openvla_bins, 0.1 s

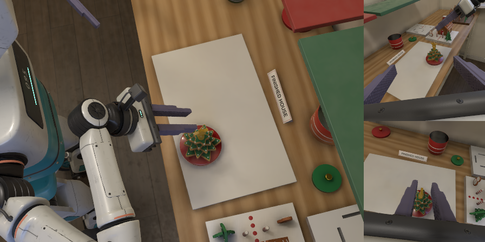R 13 -1 919, 73 1 68, 31 88 -35, 31. L -163 -286 980, 68 73 13, -68 68 -27, 128. Base. Camera 1964, -4 -36 -93

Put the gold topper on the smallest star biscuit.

128 127 126 128 128 128 61 128 128 128 128 128 128 255 128 128 128
